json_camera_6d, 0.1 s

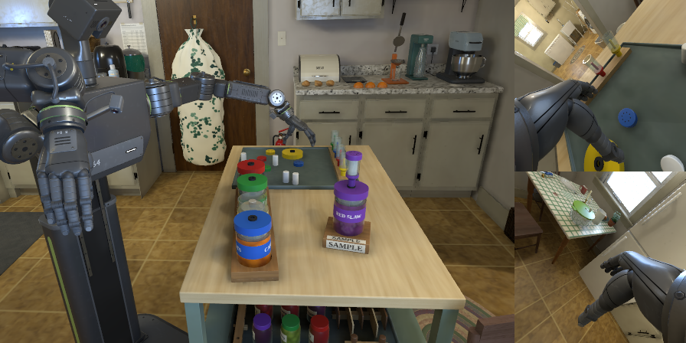R -250 54 552, 3 92 39, 33 36 -87, 81, tips 13 -10 103, 18 89 104, 3 90 105, -11 90 102, -24 88 86. L 166 -111 1515, 2 92 40, -96 -9 27, 81, tips 12 18 99, 18 -97 100, 3 -98 101, -11 -98 97, -23 -95 81. Base. Camera 1447, -2 -92 -39
{"right": {"position": [-0.250, 0.054, 0.552], "rotation": [0.945, -0.153, 0.289, 0.326, 0.365, -0.872], "gripper": 0.081, "thumb": [0.013, -0.010, 0.103], "index": [0.018, 0.089, 0.104], "middle": [0.003, 0.090, 0.105], "ring": [-0.011, 0.090, 0.102], "little": [-0.024, 0.088, 0.086]}, "left": {"position": [0.166, -0.111, 1.515], "rotation": [-0.286, 0.385, -0.878, -0.958, -0.094, 0.270], "gripper": 0.081, "thumb": [0.012, 0.018, 0.099], "index": [0.018, -0.097, 0.100], "middle": [0.003, -0.098, 0.101], "ring": [-0.011, -0.098, 0.097], "little": [-0.023, -0.095, 0.081]}, "base": [0.000, 0.000, 0.000]}

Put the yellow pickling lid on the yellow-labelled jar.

{"right": {"position": [-0.250, 0.054, 0.552], "rotation": [0.945, -0.153, 0.289, 0.326, 0.366, -0.872], "gripper": 0.081, "thumb": [0.013, -0.010, 0.103], "index": [0.018, 0.089, 0.104], "middle": [0.003, 0.090, 0.105], "ring": [-0.011, 0.090, 0.102], "little": [-0.024, 0.088, 0.086]}, "left": {"position": [0.157, -0.122, 1.568], "rotation": [-0.071, 0.403, -0.912, -0.997, -0.012, 0.073], "gripper": 0.081, "thumb": [0.012, 0.019, 0.099], "index": [0.018, -0.097, 0.100], "middle": [0.003, -0.098, 0.101], "ring": [-0.011, -0.098, 0.097], "little": [-0.023, -0.096, 0.080]}, "base": [0.000, 0.000, 0.000]}
